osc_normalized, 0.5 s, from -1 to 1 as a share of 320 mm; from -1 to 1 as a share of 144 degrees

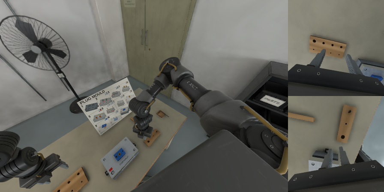R 369 -154 104, 0 0 -100, -72 -69 0, 22. L 380 300 148, 0 0 -100, 34 -94 0, 65. Base. Camera 124 -37 733, 64 -33 -69, -45 -89 0

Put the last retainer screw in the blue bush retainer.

[0.045, -0.275, -0.047, 0.000, 0.001, 0.321, 0.60, 0.000, 0.000, 0.000, 0.000, 0.000, 0.000, -0.19, 0.000, 0.000, 0.000]
